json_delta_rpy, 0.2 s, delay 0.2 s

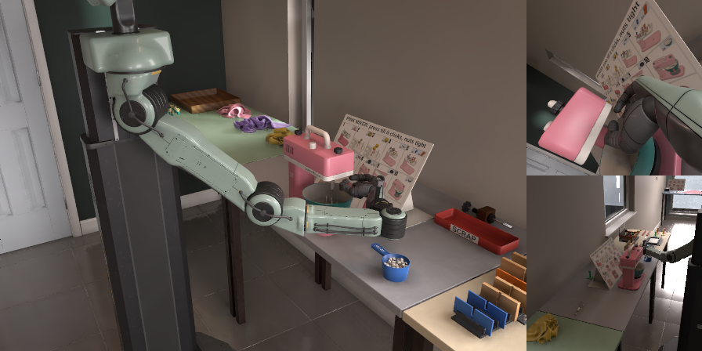R 202 573 955, -95 -31 3, -31 95 -3, 9, tips 22 36 129, 23 77 131, 8 52 89, -13 48 80. Base. Camera 1275 -300 1549, -81 44 -39, 49 87 -3

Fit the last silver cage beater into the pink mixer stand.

{"arm": {"position": {"x": 11.4, "y": -13.8, "z": 2.1}, "rotation": {"roll": 0.5, "pitch": 1.2, "yaw": -3.0}}}
